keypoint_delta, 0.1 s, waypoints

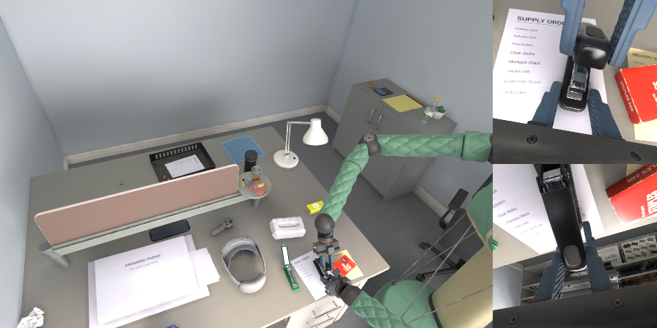R 465 1264 711, 17 82 -54, 96 0 30, 28. L 473 1327 685, -22 67 71, 95 0 30, 35. Base. Camera 1345, 5 68 74, 100 -7 0

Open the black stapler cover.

R484463558503504507494504504 L500499498492502497510502503 B500500500
